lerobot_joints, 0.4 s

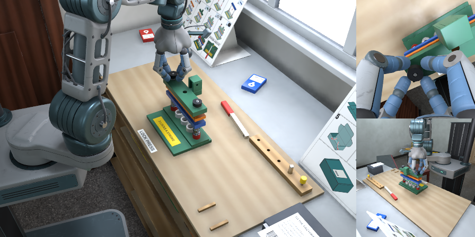R joints 37 -77 11 103 0 66 -166, 473 130 176, 0 0 -100, -90 -43 0, 31, tips 0 -25 157, 25 0 157, 0 25 157, -25 0 158. Torso joints 539. Base. Camera 217 -793 826, 21 72 -66, 96 -29 -2
{"j1.pos": 37.0, "j2.pos": -76.5, "j3.pos": 10.9, "j4.pos": 103.1, "j5.pos": 0.3, "j6.pos": 65.8, "j7.pos": -166.3, "grip.pos": 19, "thumb_x.pos": 0.0, "thumb_y.pos": -24.7, "thumb_z.pos": 157.2, "index_x.pos": 24.6, "index_y.pos": 0.0, "index_z.pos": 157.2, "middle_x.pos": 0.0, "middle_y.pos": 24.9, "middle_z.pos": 157.1, "ring_x.pos": -25.5, "ring_y.pos": 0.0, "ring_z.pos": 157.6, "t1.pos": 538.6, "forward.pos": 0.0, "left.pos": 0.0, "turn_left.pos": 0.0}

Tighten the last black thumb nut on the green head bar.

{"j1.pos": 36.9, "j2.pos": -76.4, "j3.pos": 10.9, "j4.pos": 103.2, "j5.pos": 0.3, "j6.pos": 65.7, "j7.pos": -163.8, "grip.pos": 14, "thumb_x.pos": 0.0, "thumb_y.pos": -20.7, "thumb_z.pos": 157.2, "index_x.pos": 20.6, "index_y.pos": 0.0, "index_z.pos": 157.2, "middle_x.pos": 0.0, "middle_y.pos": 20.9, "middle_z.pos": 157.1, "ring_x.pos": -20.4, "ring_y.pos": 0.0, "ring_z.pos": 157.6, "t1.pos": 538.6, "forward.pos": 0.0, "left.pos": 0.0, "turn_left.pos": 0.0}
